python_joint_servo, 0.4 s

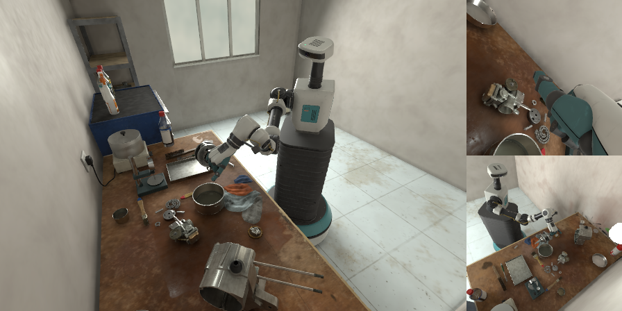R joints 73 -2 67 -36 -97 25, 686 -313 234, 0 -19 -98, 75 -65 13, 0, tips 66 95 80, 23 47 58, 5 46 56, -12 46 59, -25 45 79. Torso joints 206. Camera 1298 -12 786, -77 -29 -56, -33 94 -4
arm.servo_j([1.281, -0.041, 1.176, -0.624, -1.697, 0.439])
arm.gripper.move(0.000)
arm.move_thumb(0.066, 0.095, 0.080)
arm.move_index(0.023, 0.047, 0.058)
arm.move_middle(0.005, 0.046, 0.056)
arm.move_ring(-0.012, 0.046, 0.059)
arm.move_little(-0.025, 0.045, 0.079)
torso.move(0.206)

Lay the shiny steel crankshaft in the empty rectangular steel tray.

arm.servo_j([1.240, 0.086, 1.143, -0.688, -1.799, 0.622])
arm.move_thumb(0.065, 0.096, 0.079)
arm.move_index(0.023, 0.049, 0.057)
arm.move_middle(0.005, 0.047, 0.054)
arm.move_ring(-0.013, 0.047, 0.057)
arm.move_little(-0.029, 0.046, 0.073)
